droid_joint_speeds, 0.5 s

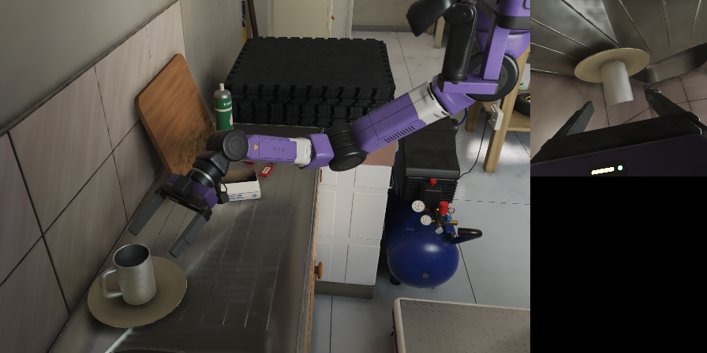R joints 10 49 -47 78 -119 51 -26, 993 373 920, 43 80 -42, -88 47 1, 110. Torso joints 348. Camera 651 1093 1550, 13 -83 -54, -99 -14 -2

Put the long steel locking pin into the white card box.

[0.23, 0.12, -0.07, 0.18, 0.09, 0.39, -0.07, 0.62, 0.000]
